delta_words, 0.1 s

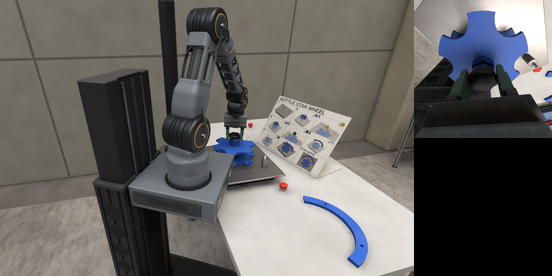R 124 431 943, 0 100 0, 99 0 -14, 49. Base. Camera 607, 0 42 91, 100 0 0

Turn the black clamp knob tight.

R right 0 cw 14 open 15 B500500500
